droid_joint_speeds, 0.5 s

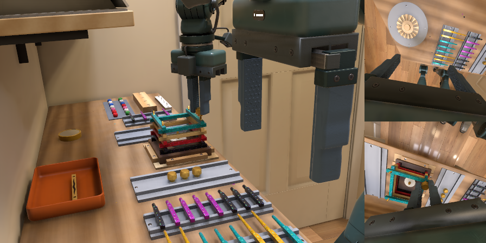R joints 101 47 -108 101 -85 79 -159, 467 -222 106, 0 0 -100, -52 85 0, 17. L joints 111 36 -110 81 -72 86 -138, 533 207 201, 0 0 -100, 0 -100 0, 110. Torso joints 366. Base. Camera 695 470 322, -25 -91 -32, -96 28 -6

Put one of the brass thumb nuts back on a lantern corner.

[-0.03, -0.01, -0.01, -0.01, -0.02, -0.03, 0.00, 0.91, 0.00, -0.01, 0.00, -0.01, 0.00, 0.00, 0.00, 0.00, 0.000, 0.000, 0.000, 0.000]
